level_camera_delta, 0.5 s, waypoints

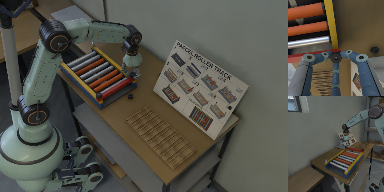R -57 1013 1048, 0 100 1, 100 0 5, 23, tips 0 -20 145, 18 10 145, -16 9 144. Base. Camera 1108, 0 75 66, 100 0 0

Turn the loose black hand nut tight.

R497499501500637500485t500511495i485492492m512493493 B500500500
